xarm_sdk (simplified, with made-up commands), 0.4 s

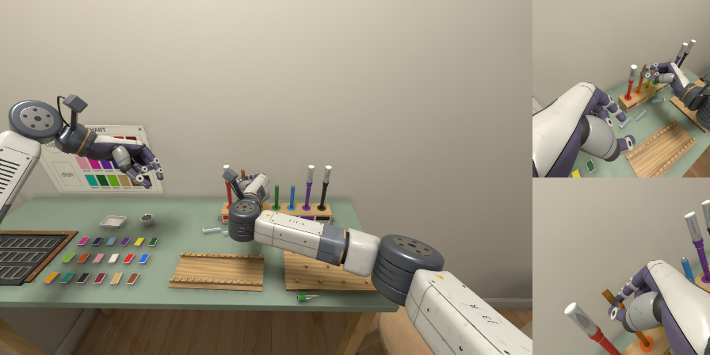R 722 75 169, 79 51 -33, 58 -80 16, 1, tips 18 36 124, 16 58 127, 7 45 63, -10 43 56, -22 42 51. L 584 279 263, -25 -56 -79, -95 31 8, 13, tips 15 -27 124, 15 -66 126, 6 -43 74, -10 -40 66, -21 -39 60. Base. Camera 137 1 558, 84 1 -54, 1 -100 0
right.set_servo_cartesian([722.4, 75.1, 169.4, 154.7, -68.3, 59.6])
right.set_gripper_position(6)
right.move_thumb(18.1, 35.9, 124.4)
right.move_index(15.6, 58.3, 126.7)
right.move_middle(6.8, 44.7, 62.5)
right.move_ring(-9.8, 42.7, 56.0)
right.move_little(-21.6, 41.9, 51.0)
left.set_servo_cartesian([583.5, 279.5, 263.0, 173.9, -37.9, -104.4])
left.set_gripper_position(115)
left.move_thumb(15.4, -26.7, 124.4)
left.move_index(15.3, -66.4, 125.7)
left.move_middle(6.2, -43.0, 74.1)
left.move_ring(-9.6, -39.9, 65.8)
left.move_little(-21.0, -38.7, 60.0)
base.move(0.0, 0.0, 0.0)

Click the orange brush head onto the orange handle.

right.set_servo_cartesian([723.3, 74.3, 160.6, 155.4, -67.7, 58.9])
right.set_gripper_position(0)
right.move_thumb(16.1, 52.9, 118.4)
right.move_index(19.6, 38.3, 119.7)
right.move_middle(6.8, 44.7, 62.4)
right.move_ring(-9.9, 42.8, 55.6)
right.move_little(-21.3, 41.9, 51.1)
left.set_servo_cartesian([585.2, 279.7, 261.7, 173.8, -37.9, -104.3])
left.set_gripper_position(116)
left.move_thumb(15.4, -26.1, 124.4)
left.move_index(15.2, -66.1, 125.7)
left.move_middle(6.1, -43.2, 74.3)
left.move_ring(-9.7, -39.9, 65.7)
left.move_little(-20.8, -38.6, 60.0)
base.move(0.2, 0.0, 0.0)
